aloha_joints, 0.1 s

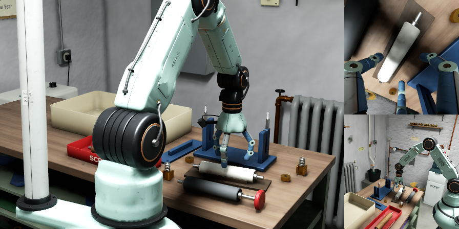R joints 8 32 106 1 39 -9, 482 -73 69, 0 0 -100, 100 0 0, 89, tips 0 -53 147, 45 26 147, -45 26 147. Torso joints 320. Base. Camera -835 -469 638, 87 39 -30, 41 -91 0
[0.148, 0.559, 1.842, 0.014, 0.673, -0.154, 0.62, 0.000, -0.053, 0.147, 0.045, 0.026, 0.147, -0.045, 0.026, 0.147, 0.320, 0.000, 0.000, 0.000]

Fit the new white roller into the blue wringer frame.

[0.148, 0.603, 1.848, 0.015, 0.622, -0.156, 0.63, 0.000, -0.053, 0.147, 0.046, 0.027, 0.146, -0.045, 0.027, 0.147, 0.320, 0.000, 0.000, 0.000]
